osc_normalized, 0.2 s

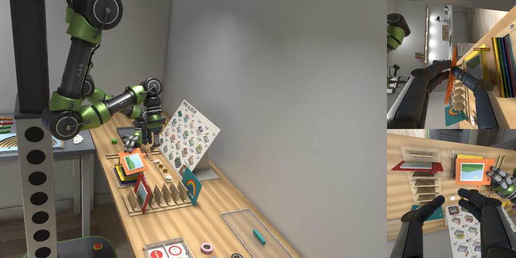R 301 -174 1036, 1 25 -97, -15 96 24, 25, tips 0 -22 146, 12 20 147, -12 20 147. L 267 23 902, -57 -81 -12, 10 7 -99, 0, tips 0 7 144, 12 -7 146, -12 -7 146. Base. Camera -90 -1306 1629, 42 82 -39, 91 -40 12

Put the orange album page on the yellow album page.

[0.000, 0.000, 0.000, 0.000, 0.000, 0.000, 0.60, 0.000, 0.000, 0.000, 0.000, 0.000, 0.000, 0.000, 0.000, 0.000, -0.043, 0.006, -0.071, 0.007, 0.126, -0.002, 1.00, 0.000, 0.000, 0.000, 0.000, 0.000, 0.000, 0.000, 0.000, 0.000, 0.000, 0.000, 0.000]
